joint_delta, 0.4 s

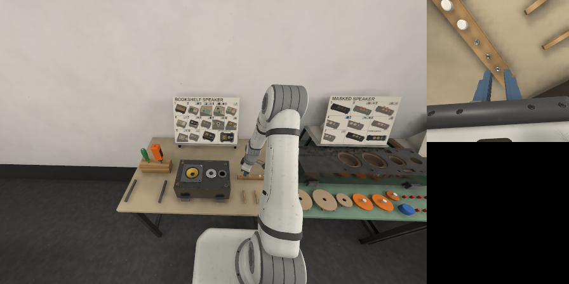R joints 4 43 119 0 18 -65, 513 -34 57, 1 0 -100, -87 50 -1, 20. Torso joints 541. Base. Head 2 44. Camera 6 153 816, 72 3 -70, 4 -100 0

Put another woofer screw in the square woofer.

R500534492501474499500 B500500500
